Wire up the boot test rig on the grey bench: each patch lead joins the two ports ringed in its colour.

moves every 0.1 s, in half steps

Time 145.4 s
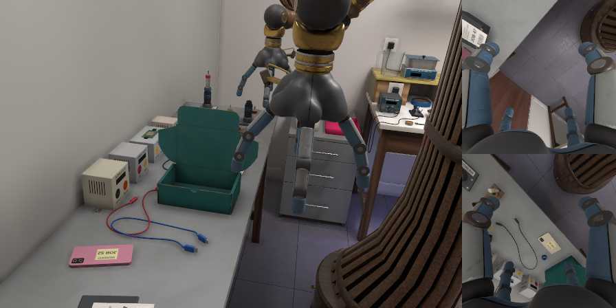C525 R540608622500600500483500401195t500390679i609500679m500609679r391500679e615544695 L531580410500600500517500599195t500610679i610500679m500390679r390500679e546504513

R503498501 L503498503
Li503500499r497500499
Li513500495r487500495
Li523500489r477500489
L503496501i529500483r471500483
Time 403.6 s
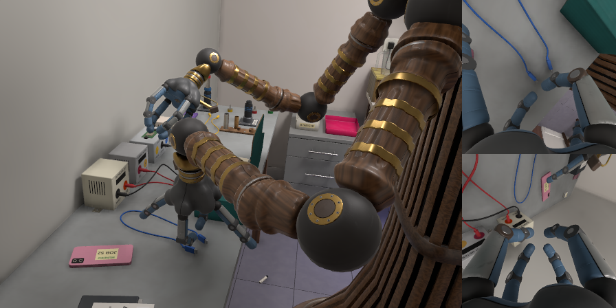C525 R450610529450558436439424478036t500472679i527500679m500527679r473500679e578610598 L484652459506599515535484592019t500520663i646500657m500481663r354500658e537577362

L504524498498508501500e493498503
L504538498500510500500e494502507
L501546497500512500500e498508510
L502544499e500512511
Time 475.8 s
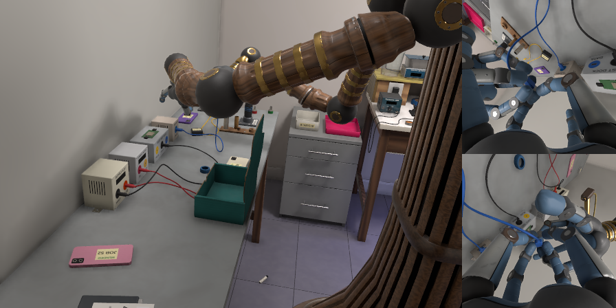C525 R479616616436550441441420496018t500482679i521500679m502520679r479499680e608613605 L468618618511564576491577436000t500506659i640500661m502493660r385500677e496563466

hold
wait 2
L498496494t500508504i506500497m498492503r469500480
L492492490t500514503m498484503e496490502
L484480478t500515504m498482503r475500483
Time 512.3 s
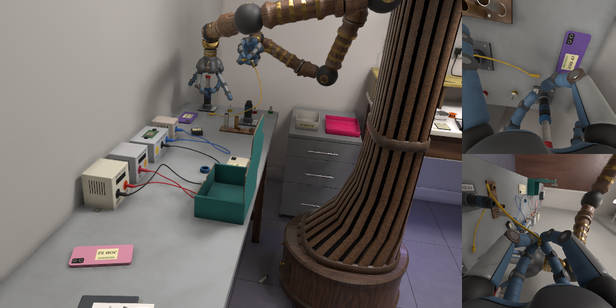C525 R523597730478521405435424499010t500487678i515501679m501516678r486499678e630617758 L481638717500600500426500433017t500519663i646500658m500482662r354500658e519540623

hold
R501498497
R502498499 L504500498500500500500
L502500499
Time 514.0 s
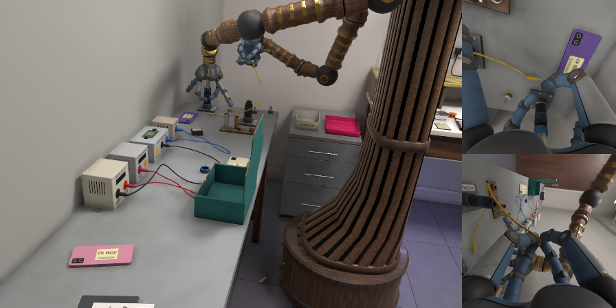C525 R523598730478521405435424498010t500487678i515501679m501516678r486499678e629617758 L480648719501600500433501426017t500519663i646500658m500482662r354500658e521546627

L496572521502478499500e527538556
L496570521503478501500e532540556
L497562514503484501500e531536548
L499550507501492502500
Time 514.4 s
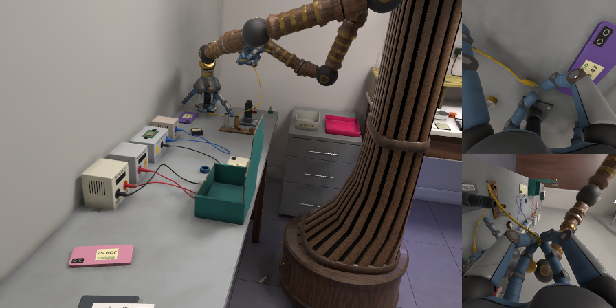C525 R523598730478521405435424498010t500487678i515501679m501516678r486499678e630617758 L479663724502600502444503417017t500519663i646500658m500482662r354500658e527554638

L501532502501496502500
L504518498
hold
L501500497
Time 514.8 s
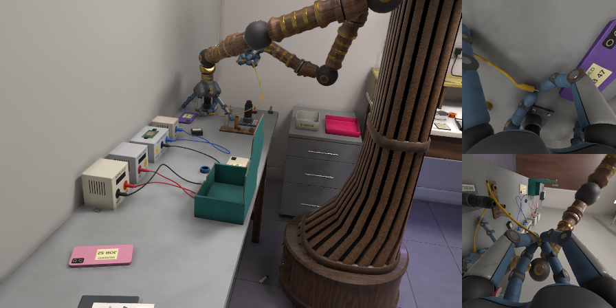C525 R523598729478521405435424498010t500487678i515501679m501516678r486499678e629617758 L479667724502600502445502417016t500518662i646500658m500482662r354500658e530556640

hold
hold
Lt500498501m500502500
Lt500496501m500505501
Lt500496501
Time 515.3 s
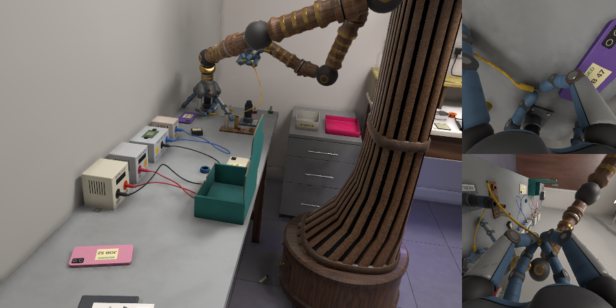C525 R523598730478521405435424498010t500487678i515501679m501516678r486499678e629617758 L479667724501600502445502417010t500514662i646500658m500485663r354500658e530556641

Lt500496501m500505500
Lt500496501m500505500
Lt500496501m500505500
Lt500496500m500505500
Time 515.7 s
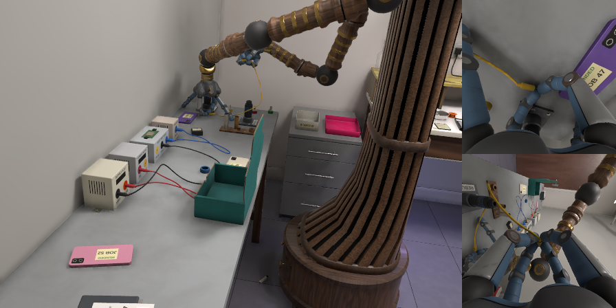C525 R523598730478521405435424498010t500487678i515501679m501516678r486499678e629617758 L479667724501600502445502417000t500509663i646500658m500490663r354500658e530556641

Lt500500499m500501499
Lt500495496i497500503m500508494r503500503
Li494500505r507500505
Li493500506r507500506
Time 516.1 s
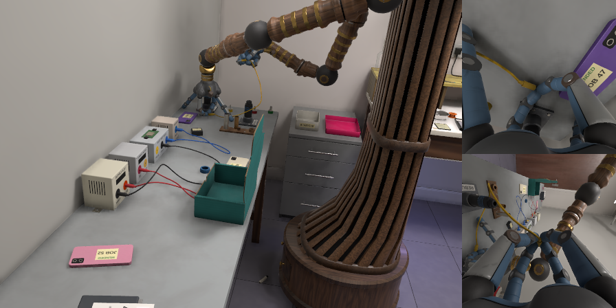C525 R523598730478521405435424498010t500487678i515501679m501516678r486499678e629617758 L479667724501600502445502417000t500508662i642500661m500492662r359500662e530557641

Lt500495497m500508495r506500505
Li494500505m500509494r508500506
Lt500494496m500510493r507500505
Lt500493495m500510492
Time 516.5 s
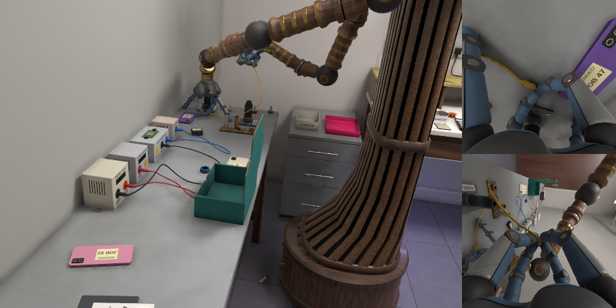C525 R523598730478521405435424498010t500487678i515501679m501516678r486499678e629617758 L479667724501600502445502417000t500508662i639500664m500493662r362500664e530556641

Li496500503m500511491r507500505
Lt500492494m500512490r508500506
L503494497
L503486497t500491493i495500504m500514489
L503470497i494500504m500514488
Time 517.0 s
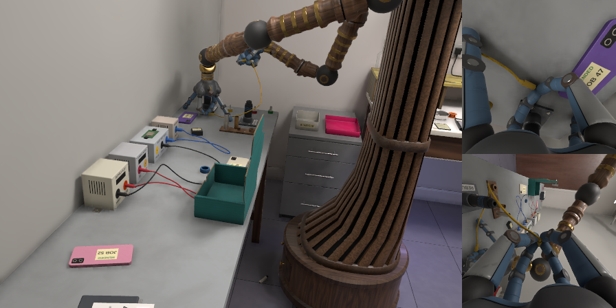C525 R523598730478521405435424498010t500487678i515501679m501516678r486499678e629617758 L479666724501600502445502417000t500507662i636500666m500492662r367500668e529556640

L504454498t500490492i495500503m500515487r505500503
L504454498
R503498497 L503466497t500490491i494500504m500517486r504500502
L502480499t500489491i492500505m500517485r505500503
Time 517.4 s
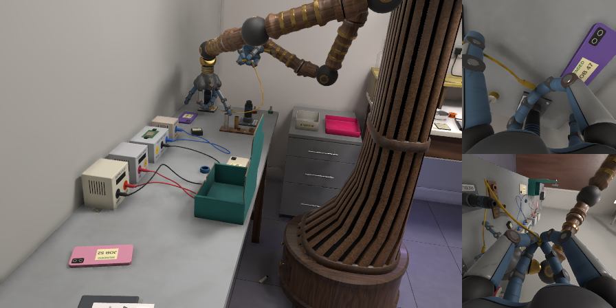C525 R523598729478521405435424498010t500487678i515501679m501516678r486499678e630617758 L479657724501600502445502417000t500507662i631500669m500492662r372500671e526552636

Lt500489490m500518484r506500503
Lt500488490r506500503
Lt500492493i496500502m501514489r506500503
Lt500495496i495500502m501508494r506500503
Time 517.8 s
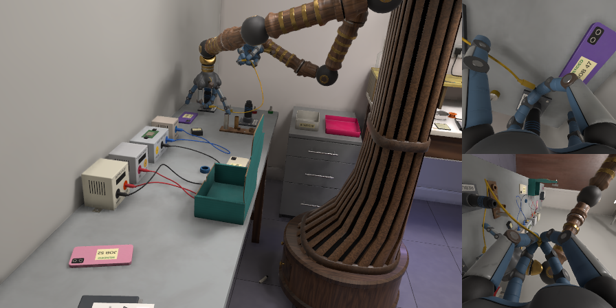C525 R523598730478521405435424498010t500487678i515501679m501516678r486499678e630617758 L479657724501600502445502417000t500507662i623500674m499493662r379500675e526552636

R501496497503500501500 L503494497t500498498i498500501m501505497r503500501
R501488502509502501500 L506480493502500499500i502500499r496500498e492488492
R500478506515506500500 L508460488i506500497r492500496e486478476
R500466511524510501500 L511434485504498498500t500497498i505500497m501505496r492500496e479472461
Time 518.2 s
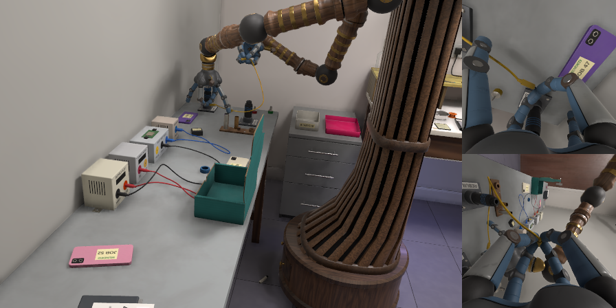C525 R522596731476527407435424495010t500487678i515501679m501516678r486499678e629617760 L480653723502600503445503417000t500507662i623500674m499493663r378500674e524549632

R498458512533510501500 L514416481507496497500t500496497i503500498m501506495r496500498e477468449
R494458518535512501500 L516412476511494495500t500495497i499500500m501507495r501500500e477470438
R491464521535512501500 L517412473512494493500t500495496m501508494e481474434
R488472522535512501500 L520416470518492490500t500494496m501509493e486484419
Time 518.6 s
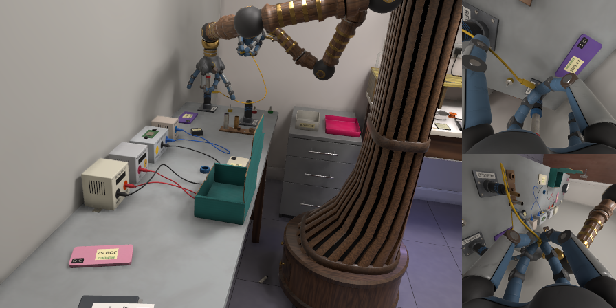C525 R521588735468550419434427481010t500487678i515501679m501516678r486499678e627612770 L483634719504599510448510415000t500507663i624500673m500493663r376500673e518542617

R485480526535512501500 L519416468523488488500r499500500e492494408
R484486528535512501500 L521418463525486487500t500497498i504500498m500505497r496500498e499500403
R482488529535514501500 L523416462527486487500i507500496r493500496e505506403
R482490529533514501500e487458562 L521418463529486486500i509500495m501505496r492500495e512512404
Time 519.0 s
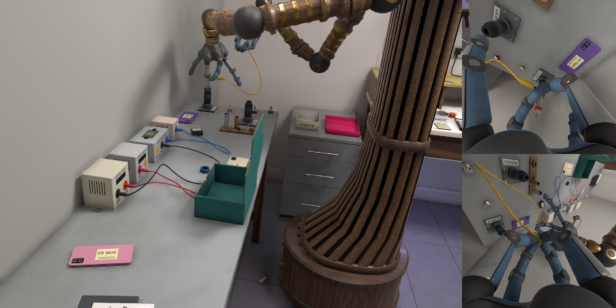C525 R516586743461569439432434469010t500487678i515501679m501516678r486499678e622605780 L488616712509595528458529414000t500507663i627500671m499493663r373500671e517541594

R480492530535512501500e489450567 L521420461531486485500i508500495r492500495e517518406
R482492534535512501500e481454553 L518420460531486487500t500497497m501505496e524524408
R480492530535512501500e481450553 L515420457533486486500t500496497i502500498m500506495e532532411
R479492528535512501500e482440562 L513422453534484484500i499500500m500507495r501500500e538540415
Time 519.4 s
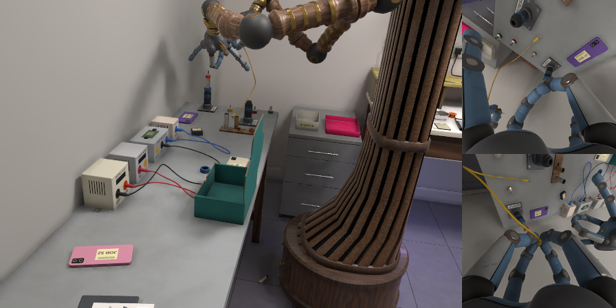C525 R511585751456582463429443459010t500487678i515501679m501516678r486499678e620595793 L492598705513585551472552419000t500507663i634500667m500493663r366500667e522545573

R481492527533512501500e478444550 L511424452532484484500t500495496i498500501m500508494r502500501
R487494521527510502500e480456534 L508442462528488488500t500494495i498500502m500509493r502500502
R491496515520508500500e486464528 L504458474520492492500i498500502m500510492r502500502
R496496510511504500500e493470525 L504478488510496494500t500495496i492500505m500508494r508500505
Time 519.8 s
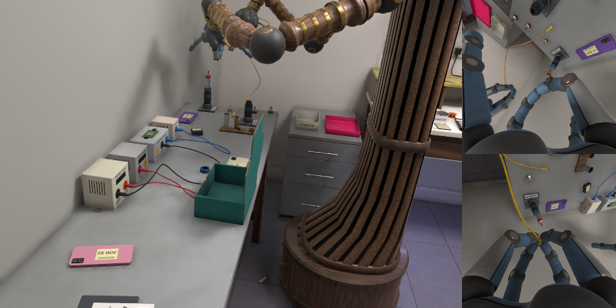C525 R508584757454587484425452454010t500487678i515501679m501516678r486499678e617584802 L493585697514572568484569429000t500507663i633500668m499493663r367500668e530552558

Re497478519 L503490497506498498500t500499499m501503498r505500503
Li496500502m501502498
Li501500499
Lt500499498i503500498r498500499
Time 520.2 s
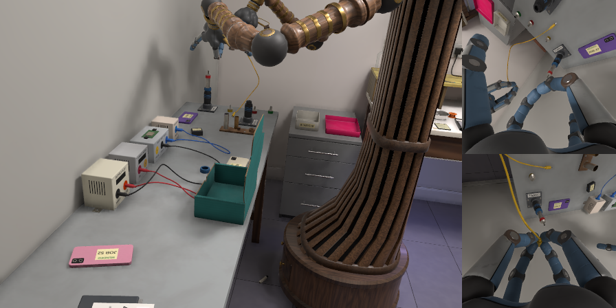C525 R507584758454588485425453454010t500487678i515501679m501516678r486499678e617582805 L493584697514571569486571431000t500508663i626500672m500492663r372500671e531553557

Li504500498r498500498
Li503500498m500502498r498500498
R502500499 L504500498499498498500t500499499i502500499r498500498
R502504506 L506508504494490496500t500502500i505500497m500498499r494500496
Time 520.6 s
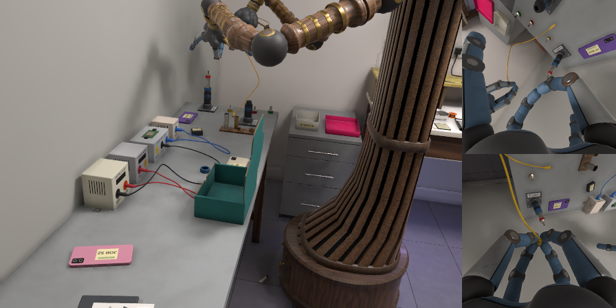C525 R507584758454588485425453454010t500487678i515501679m501516678r486499678e617582805 L493584697514571569487571431000t500508662i630500669m500492662r370500669e531553557

R505510511 L511518511491482495500t500508500i511500492m500492500r489500493
R508516518 L518532518485470491500t500511500i514500489m500489500r488500491
R507520523 L523542523479460487500m500490501r489500491
R508522525 L524544527477456486500m500494501
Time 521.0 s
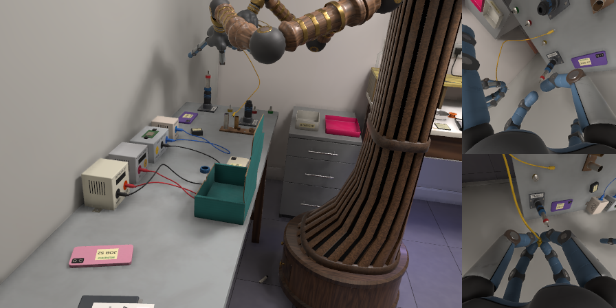C525 R508588762454588485425453453010t500487678i515501679m501516678r486499678e621584804 L496591701505577563508563422016t500518662i643500660m500483662r359500662e529551560

R509524527 L524546527477456486500m500498501r497500497
R509524527e523508499 L522546526477456486500t500500501r497500497e474484552
R508524525e522506500 L522546526477454486500t500499500e473488561
R508524525 L522546528478454488500t500499500r497500497e476494568
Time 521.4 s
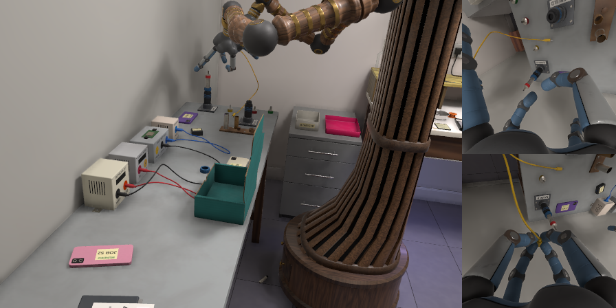C525 R509593768454588485425453454010t500487678i515501679m501516678r486499678e627587803 L500602706495588548541546421019t500519663i645500658m500481663r360500663e524548571

R508524525 L522548528478456488500t500499500m500501500r494500494e479500576
R508522525 L522548526477456486500e482502581
R506522526 L522550526477456486500e485506584
R508522525 L523552523477456486500e490510586
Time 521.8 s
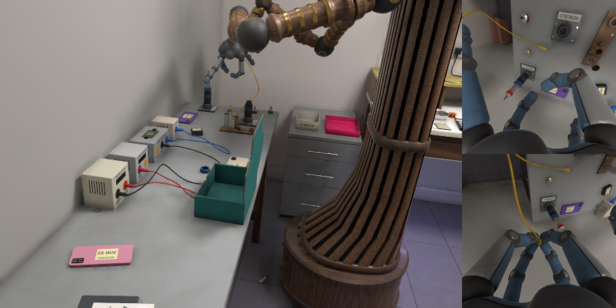C525 R511599774454587485425453454010t500487678i515501679m501516678r486499678e632589802 L504614712491595529570527434018t500519663i645500658m500481663r360500663e520548588

R508522525 L523554523477456486500e497514586
R508522525 L520558522479458487500e502518584
R507522523 L519560520480460489500e507522579
R508516518 L518562516483466490500e511524569
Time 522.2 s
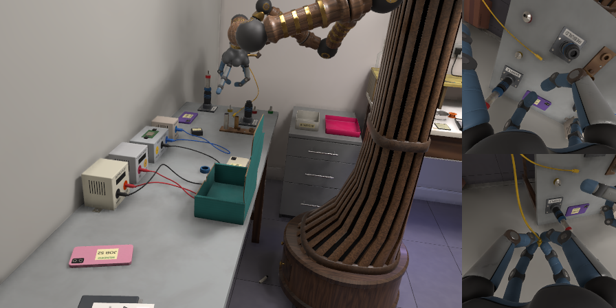C525 R512605780454587485425453454010t500487678i515501679m501516678r486499678e636591801 L509627717495599510590509458017t500519663i645500658m500481663r360500663e521552605

R505510511 L515562515486472493500e514526559
R504504505 L511564511491480493500e515528548
L508562510494486496500e516528539
R501498497 L505548507497490497500e512522530
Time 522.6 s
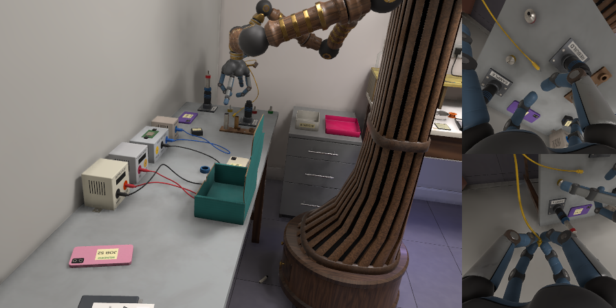C525 R513606782454588485425453454010t500487678i515501679m501516678r486499678e638592800 L511641720500600501596501474017t500519663i645500658m500481663r360500663e524558616

L505532502497494499500
L503516501
L502506499
hold
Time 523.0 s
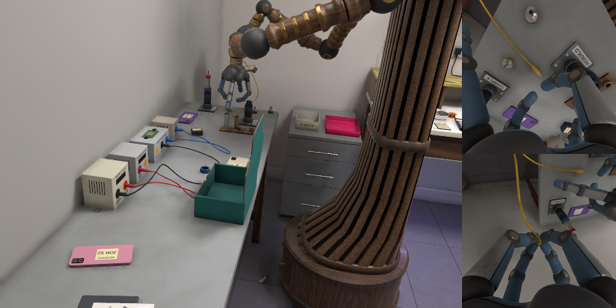C525 R513607782454588485425453454010t500487678i515501679m501516678r486499678e638592800 L511646721500600500597500476017t500519663i645500658m500481663r360500663e525560618

hold
hold
L502514495500502500500
L501534493500506500500
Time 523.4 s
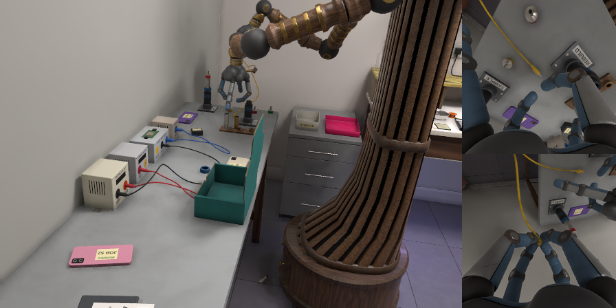C525 R513607782454588485425453454010t500487678i515501679m501516678r486499678e638592800 L511648720500600500597500476017t500519663i645500658m500481663r360500663e526561618

L500554489498510501500
L497566488498510501500e514520512
L499562492501508502500e512518512
L500550496501504502500
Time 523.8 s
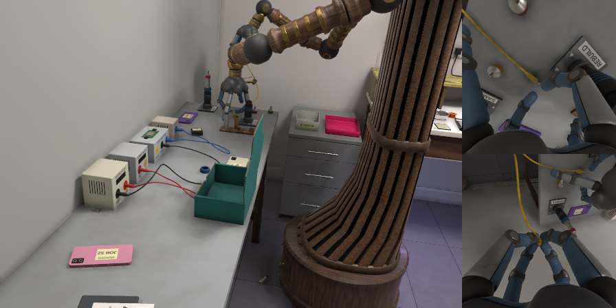C525 R512607782454588485425453454010t500487678i515501679m501516678r486499678e638592800 L511661719500600499595500469017t500519663i645500658m500481663r360500663e528566619

L501532497
L501518497
hold
L503502497r494500495
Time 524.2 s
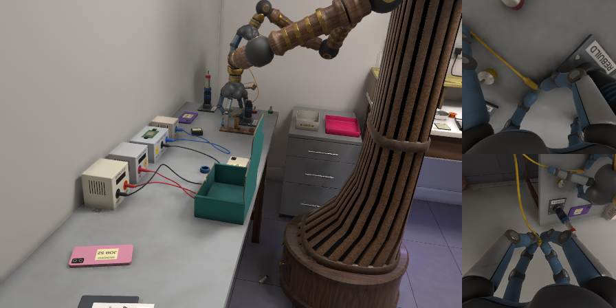C525 R513607782454588485425453454010t500487678i515501679m501516678r486499678e638592800 L511666718500600498595500469017t500518663i645500658m500481663r359500662e530568621

Lr494500494
Lr494500494
Lt500498500m500503500r496500496
Lt500495500m500505500
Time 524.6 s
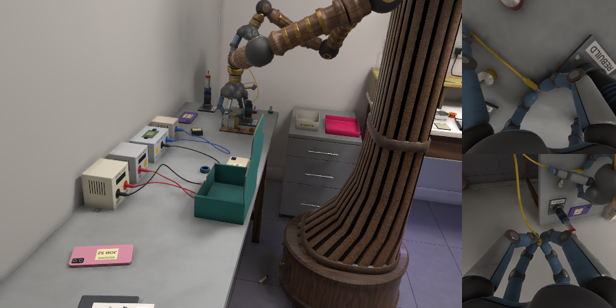C525 R513607782454588485425453454010t500487678i515501679m501516678r486499678e638592800 L511666718500600498595500469015t500517663i645500658m500483663r358500661e530568621

Lm500505500
Lt500495500m500505500r496500497
Lt500495500m500505500
Lt500495500m500505499
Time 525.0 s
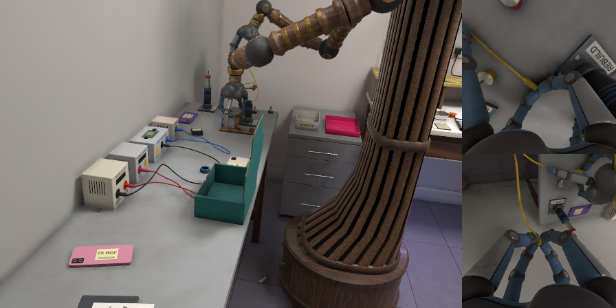C525 R513607782454588485425453454010t500487678i515501679m501516678r486499678e638592800 L511667718499600498595500469002t500510663i645500658m500489663r355500659e530568621

L501498497t500495500m500506499
Lt500496500m500506500
Lt500496500m500506501
Lt500498498m500504497
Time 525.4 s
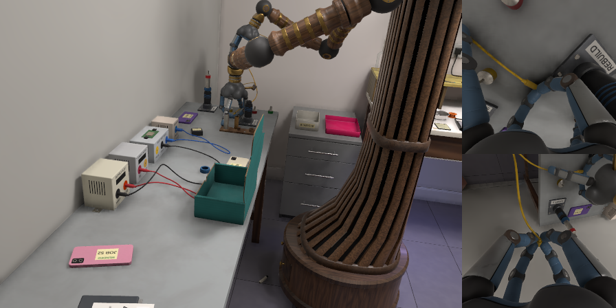C525 R513607782454588485425453454010t500487678i515501679m501516678r486499678e638592800 L511666718500600499595500469000t500508664i645500658m500493665r354500658e530568620

L502500499t500494496i496500504m500507494r504500503
L502502499500502500500t500494495i494500505m500508493r506500505
Lt500493495i492500506m500510493r508500506
Li494500505m500510492r508500506
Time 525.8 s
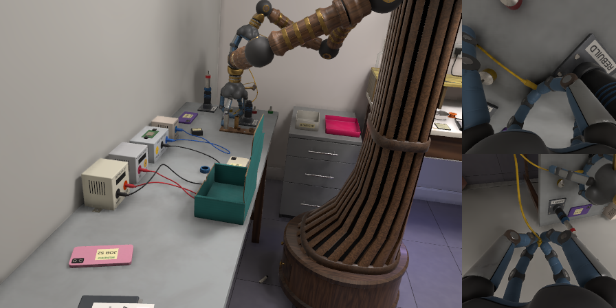C525 R513607782454588485425453454010t500487678i515501679m501516678r486499678e638592800 L511666718500600498595500468000t500507664i640500662m500492664r357500660e530568620

Lt500492494i492500506m500511491r508500506
L502494499
L502486499t500491493m500513490r508500506
L501470502i493500505r507500505
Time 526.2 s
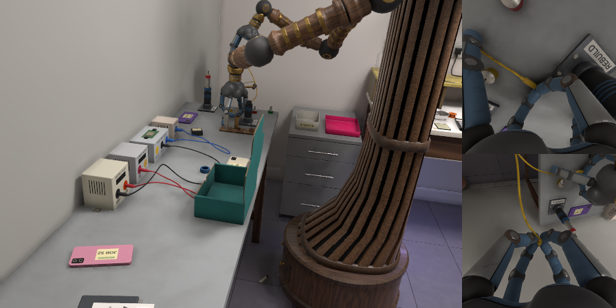C525 R512607782454588485425453454010t500487678i515501679m501516678r486499678e638592800 L511665718500600498595500468000t500507664i634500667m499492664r364500665e529567620

L498454505t500491492i493500505m501514488r507500505
L498454505t500493494i492500505m501511492r508500505e490478506
L500466504i493500504r508500505e490480508
Li494500503m500511492r508500505
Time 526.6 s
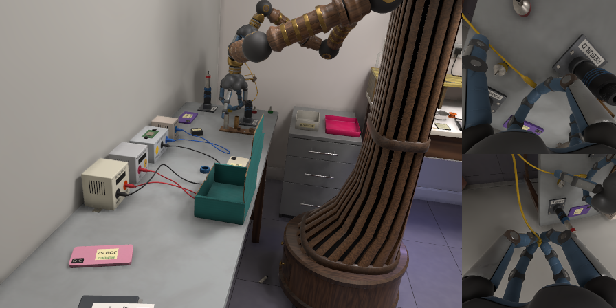C525 R513607782454588485425453454010t500487678i515501679m501516678r486499678e638592800 L510656720499600499595500468000t500507664i625500673m500492664r372500671e527563620

L502494499i494500503r508500504
L501498497i494500503r508500504
L501498497i494500503r508500504
hold
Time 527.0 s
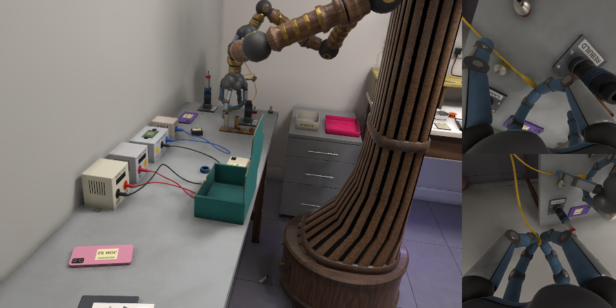C525 R512607782454588485425453454010t500487678i515501679m501516678r486499678e638592800 L510656720500600499595500468000t500507664i618500676m500492664r382500675e527563620

hold
hold
Li498500501r501500501
hold
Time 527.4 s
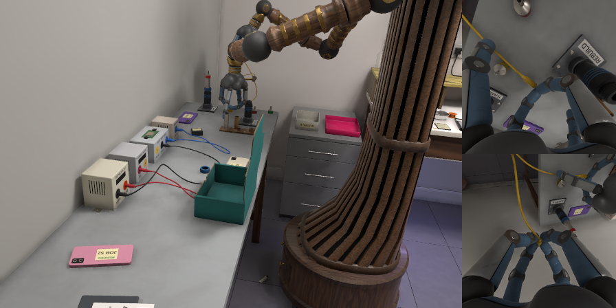C525 R513607782454588485425453454010t500487678i515501679m501516678r486499678e638592800 L510656720500600499595500468000t500507664i617500677m500492664r384500677e527563620

L503504501500498500500
L506510504502496499500
L509520511502494499500
L511530515503494501500
